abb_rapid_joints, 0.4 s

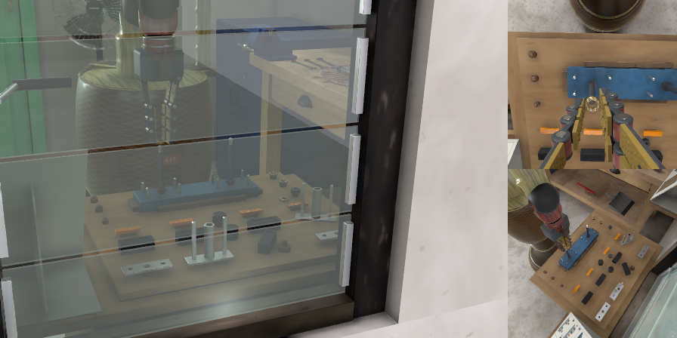R joints 15 4 32 109 0 35 -14, 471 -117 175, 0 -1 -100, 0 100 -1, 20. Torso joints 259. Base. Camera 1772 -566 596, -83 43 -34, 45 89 2
MoveAbsJ [14.8,3.8,32.4,108.9,-0.5,34.6,-14.4], vmax, fine, tool0;
g_MoveTo 19.7;
Set_torso [259.4];
Set_base [0.0,0.0,0.0];

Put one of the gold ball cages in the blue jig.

MoveAbsJ [15.6,4.3,33.6,109.2,1.2,31.7,-16.5], vmax, fine, tool0;
g_MoveTo 0.1;
Set_base [0.1,0.0,0.0];
